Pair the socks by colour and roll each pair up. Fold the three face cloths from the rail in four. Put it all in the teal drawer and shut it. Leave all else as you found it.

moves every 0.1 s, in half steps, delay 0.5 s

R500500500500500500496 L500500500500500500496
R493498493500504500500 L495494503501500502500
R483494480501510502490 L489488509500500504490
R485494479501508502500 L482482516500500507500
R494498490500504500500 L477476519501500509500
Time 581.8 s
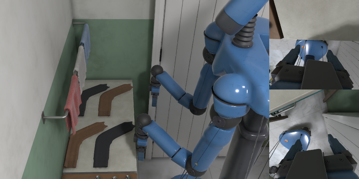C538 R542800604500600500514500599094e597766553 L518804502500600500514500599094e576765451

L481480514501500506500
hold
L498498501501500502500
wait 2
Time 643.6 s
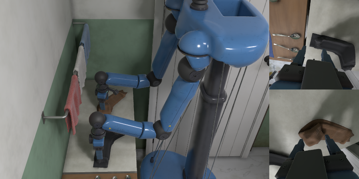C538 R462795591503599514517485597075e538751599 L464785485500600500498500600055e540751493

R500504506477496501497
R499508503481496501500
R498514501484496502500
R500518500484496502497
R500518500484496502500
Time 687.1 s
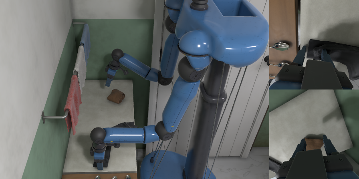C538 R467783631474596507523500597060e554754605 L464808487500600508503492600053e543752493

L502502510509500501500
L500502511511500500496
L501502513
L501502513504500498496
hold
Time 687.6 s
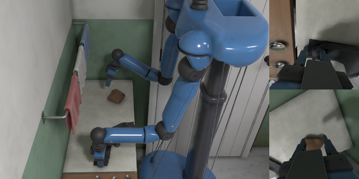C538 R467783631474596507523500597060e554754605 L464808489500599512503488599045e543752493

L500502504501500502496
R500500500
L500500500502500499496
hold
L500500500500500500496
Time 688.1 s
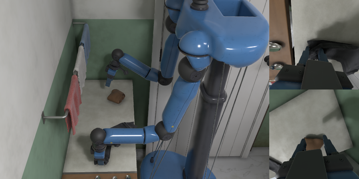C538 R467783631474596507523499597060e554754605 L464807491501599517503483599034e543752493

hold
L500500500500500500496
hold
L499500498500500500496
hold
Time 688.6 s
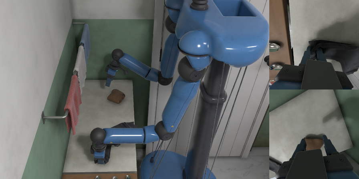C538 R467783631474596507524500597060e555754605 L464807492501598517503483598026e543752493

L500500500500500500496
hold
L500500500500500500497
hold
L500500500500500500497
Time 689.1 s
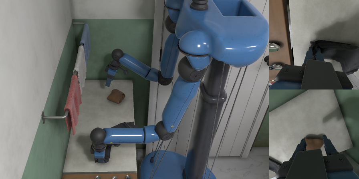C538 R467783631474596507523500597060e554754605 L464807492501598517503483598015e543752493

hold
hold
hold
hold
L500502500500500500506
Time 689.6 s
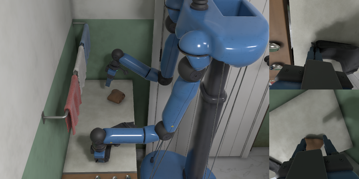C538 R467783631474596507523500597060e554754605 L464807492501598517503483598008e543752493

hold
L500500500498500501500
L500496500492500501500
L501494502481500501500
L502490504472500501500
L500486504468502500500
L500486504466502501500
L500486504464500502500
L500488506464498502500
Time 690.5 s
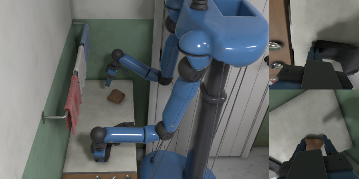C538 R467783631474596507523500597060e554754605 L464807492500599513503487599006e543752493

L499490509464500502500
L500494511465500499500
L501494513465500499500
L502494514466500501500
L502496514467500503500
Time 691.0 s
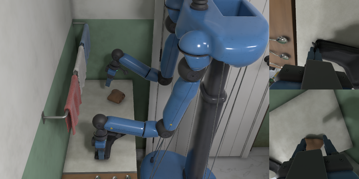C538 R467783631474596507523499597060e554754605 L464803493499598482503518598006e544752497

L501498513468500500500
L501502513468500500500
L500504515468500500500
L500506515468500502500
L501506513472500501500
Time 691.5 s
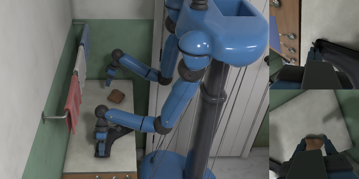C538 R467783631474596507523499597060e554754605 L465802496498587451503549587006e542751502

L502506510477500501509
L500502506483500501500
L502502504491500499510
L500498500497500499507
L499498498500500500500
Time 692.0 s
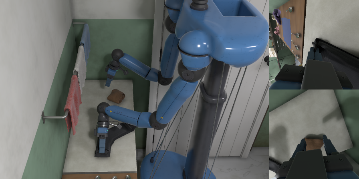C538 R467783631474596507523499597060e554754605 L465803500497568427502573568006e537749508

L500496500504500500500
L502494506506500500500
L502492510508500499504
L500492515509500501505
L501492517513500501500
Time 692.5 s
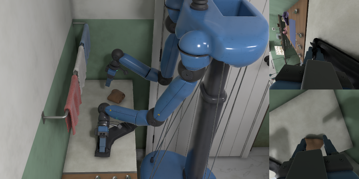C538 R467783631474596507523500597060e554754605 L465803501497559420502580559016e534747512

L501490517515500500508
L500490515517500499500
L502490514519500499504
L501490513522500500500
L500492511527502502505
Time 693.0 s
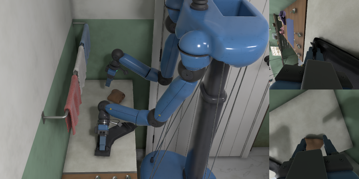C538 R467783631474596507523500597060e554754605 L465801504497565424502576565014e535748511

L499494509531502502500
L501494508533502501506
L501492508534502503500
L500494506536502503504
L500494504535502501500
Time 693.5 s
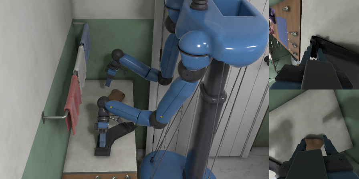C538 R467783631474596507523500597060e554754605 L465799508497578438502562578031e537749509

L500496500535500501504
L500496494537500500500
L502498488536500498503
L499498483536500498500
L499498477537500500500
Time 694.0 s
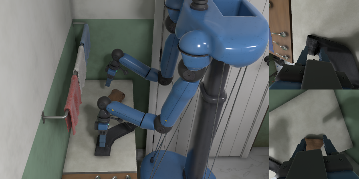C538 R467783631474596507523500597060e554754605 L465797510494594466503534594041e543751504

L499498472535500501500
L499500472532500500504
L501500476530500499500
L501498480523500499500
L499498487513500499500
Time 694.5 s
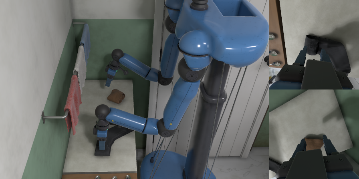C538 R467783631474596507523500597060e554754605 L465796507495600500503500600048e546752498

L500500496504500500500
L500500500
L500500500500500500500
hold
L501502497506498500500
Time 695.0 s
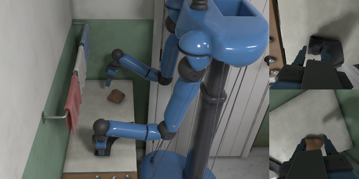C538 R467783631474596507523500597060e554754605 L465796501495596527503474596052e546752494

L500504496513498499500
L502504495519498499500
L501504493523496497497
L501506493521498498500
L500508496519498499500
L499510498516500498500
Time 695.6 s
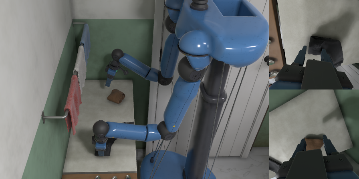C538 R467783631474596507523500597060e554754605 L465796500495595529503471596052e546752493

L500512500512500497500
L502516504510502498500
L502518504507502497500
L499516503506502498500
L499512503506502498496
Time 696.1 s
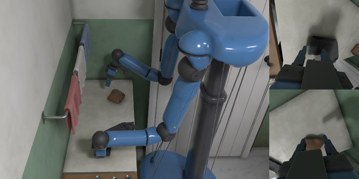C538 R467783631474596507523500597060e554754605 L465798499496588547500453588049e545752491

L500508504
L500506506
L501506508
L501506508500500500496
L501506508
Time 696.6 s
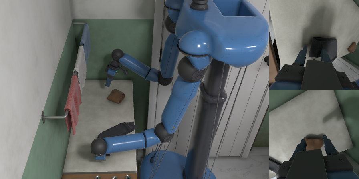C538 R467783631474596507523500597060e554754605 L465802500499584555500445584049e542751489

L501506508500500500496
L500508511
L500508511503500501496
L499510513
L499510513503500501496
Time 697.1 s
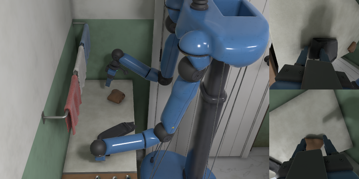C538 R467783631474596507523500597060e554754605 L465804501500583556500444583043e542751489

hold
L499508509502500499496
hold
L499506507503500501496
hold
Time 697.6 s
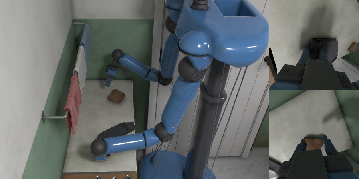C538 R467783630474596507523499597060e554754605 L465805502500583555500445583035e542751490

L498504505503500501496
hold
L499502503500500500496
hold
L500500500501500502496
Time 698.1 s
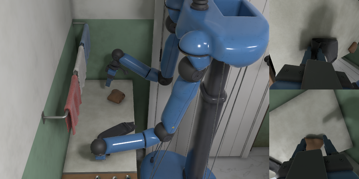C538 R467783631474596507523500597060e555754605 L465805503500583555500445583023e542751490

hold
L500500500500500500497
hold
L500500500500500500497
hold
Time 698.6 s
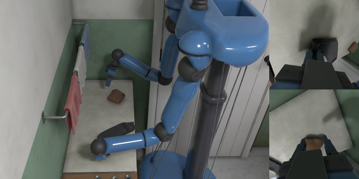C538 R467783631474596507524500597060e555754605 L465806504500583555500445583016e542751490

hold
hold
L500496500489500500500
L500490500480500499500
L499484503472500501500
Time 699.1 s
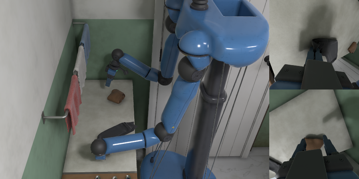C538 R467783631474596507523500597060e554754605 L465806504500583556500444583009e542751490

L500480504468500500497
L502478504467500499500
L500480504467500499500
L500484506468500500500
L500486506468502500500
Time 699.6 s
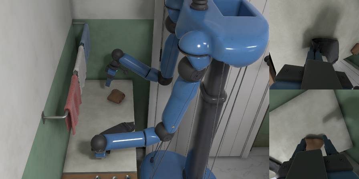C538 R467783631474596507523499597060e554754605 L465804504500588548500452588008e543752491

L501488508470502500500
L498488512470502501500
L499490513470502500500
L502490514468502500500
L502492514468502500500
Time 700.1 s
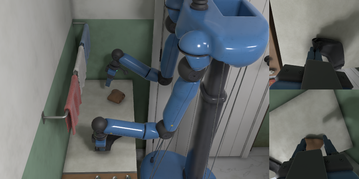C538 R467783631474596507523499597060e554754605 L465799505500598518500482598007e544752495

L500494515468502500500
L500498515468502500500
L500500515468502500500
L501502517466502501500
L501502517464502502500
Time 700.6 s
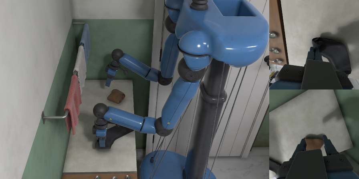C538 R467783631474596507523499597060e554754605 L465796508499599488502512599007e543751499

L501504517466502501500
L501506517468502502500
L500508515470502501500
L499508513472502501500
L501508513477502501500
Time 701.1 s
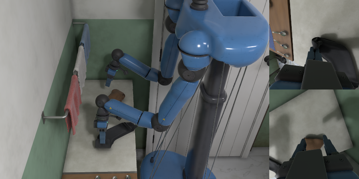C538 R467783631474596507523499597060e554754605 L465796513498591458504542591007e540750505

L501510513481502501500
L501514508484500502500
L499516509484500502500
L501516508485500500500
L500512506487500501500
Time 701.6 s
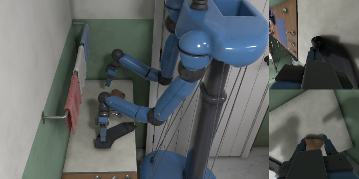C538 R467783631474596507523499597060e554754605 L465798517496575434504566575007e535748513

L500512506492500501500
L500508506494502500500
L501504502496502500500
hold
hold
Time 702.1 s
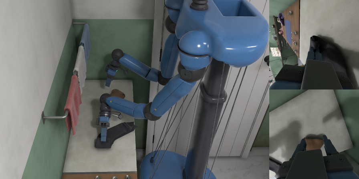C538 R467783631474596507523500597060e554754605 L465802520495564423504577564007e531745519

hold
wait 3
L500500500500500500505
L499498498502500499510
L498496496
L501494497503500501500
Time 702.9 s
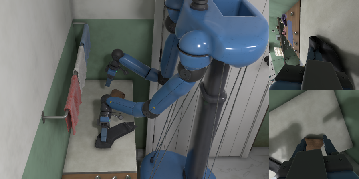C538 R467783631474596507523500597060e554754605 L465804520494560420504580560007e529743522

L502494504504500500500
L501494508506500500500
L501492513511500500500
L501490517513500499504
L501488519513500499500
L501488517514500498506
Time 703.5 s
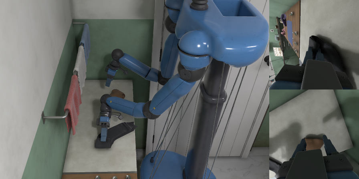C538 R467783631474596507523500597060e554754605 L465803520494562422504579562017e530744521

L502490514517500499500
L503492512522500500504
L502490510526502500500
L499490509529502501505
L500492506530502500500
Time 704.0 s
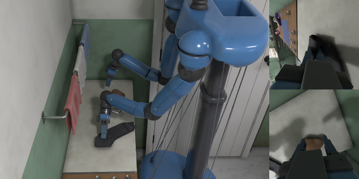C538 R467783631474596507523500597060e554754605 L465800524495570429505572570023e531745520

L500492506532502500505
L500492506533502501500
L500492504535500501505
L501494502535500501500
L501496497534500499503
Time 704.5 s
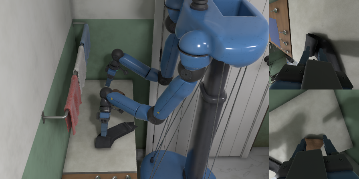C538 R467783631474596507523500597060e554754605 L465798527494585447505553584032e535747515

L501496491534500499500
L498496486534500499504
L498496479533500497500
L498496475533500497503
L497496471534500499500
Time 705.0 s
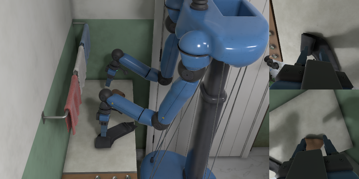C538 R467783631474596507523500597060e554754605 L466796528493597477506524597045e540750508

L499498470532500498500
L500498474525500498500
L499500481519500499500
L500500489513500499500
L500500496504500500503
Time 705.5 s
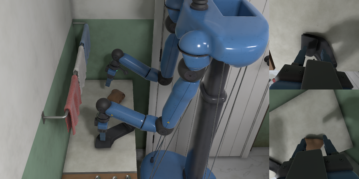C538 R467783631474596507523500597060e554754605 L465795523495599509506491599052e544752501

L500500500
hold
hold
hold
L502502495508500499500
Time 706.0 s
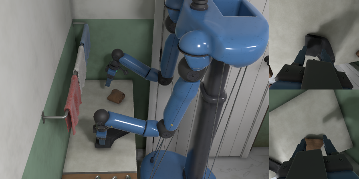C538 R467783631474596507523500597060e554754605 L465795518496596528506472596052e545752497

L502506488514498498500
L501510482519496499503
L501510482523496497500
L500510485523498497500
L500512489518500497500
L500514496514500497500
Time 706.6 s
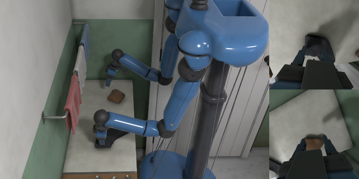C538 R467783631474596507523500597060e554754605 L465795518497595530506470595055e546752496

L500514500510500498500
L499514503508500499500
L500516504507502497500
L501514502507502497500
L501510502506502498496
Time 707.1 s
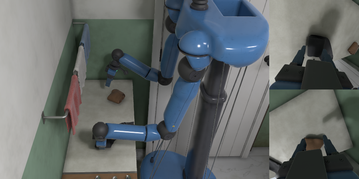C538 R467783631474596507523500597060e554754605 L465798514498588548503452588058e545752494

L500508504
L500506506
L500506506
L501508508500500500496
L502508510
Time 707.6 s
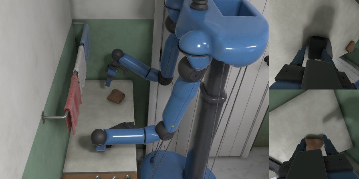C538 R467783631474596507523500597060e554754605 L465802514501583555503445583058e544752493

L500510511502500499496
L501512513
L500512511503500501496
L500514515
L499514513502500499496
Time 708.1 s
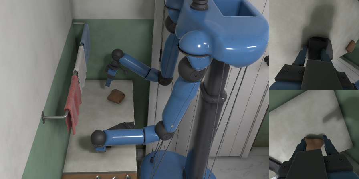C538 R467783631474596507523500597060e554754605 L465804515502583555503445583050e543752493

hold
L500512511503500501496
hold
L499510509504500500496
hold
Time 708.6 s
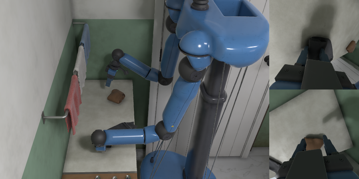C538 R467783630474596507523499597060e555754605 L465804516502584555503445584042e543752493

L499508507503500501496
hold
L498506505502500499496
hold
L499504503501500502496
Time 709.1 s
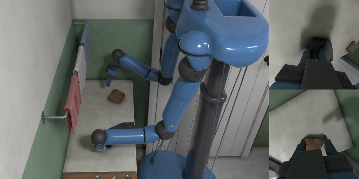C538 R467783631474596507523499597060e555754605 L465805517502584555503445583030e543752493

hold
L499502503500500500496
hold
L500500500500500500496
hold
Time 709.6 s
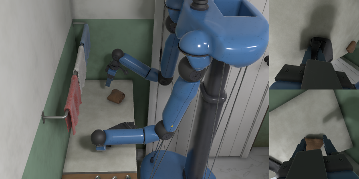C538 R467783631474596507523500597060e554754605 L465806518502583555502445583022e543752493

L500502500500500500497
hold
L500502500500500500497
hold
L500502500500500500497
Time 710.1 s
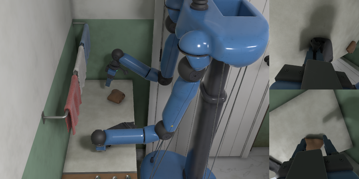C538 R467783631474596507524500597060e554754605 L465806518502583556503444583013e543752494

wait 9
L502494499489500500500
L503486501477502501500
L502480504470504501500
L502474504467504503497
L502474504464506502500
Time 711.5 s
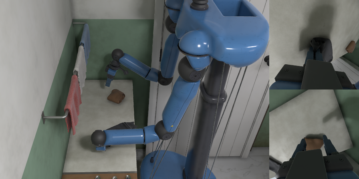C538 R467783631474596507523500597060e554754605 L465806518502583556503444583011e543752493

L503478503464508502500
L502480506467508503500
L504482509469510504500
L506486510469514504500
L507488512467518505500
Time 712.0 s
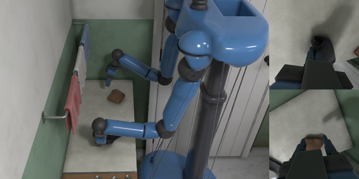C538 R467783631474596507523500597060e554754605 L466801519502594535506465593010e544752496

L508488514467520505500
L509488516468520507500
L511492515471520508500
L511496515472522510500
L508498514470522512500
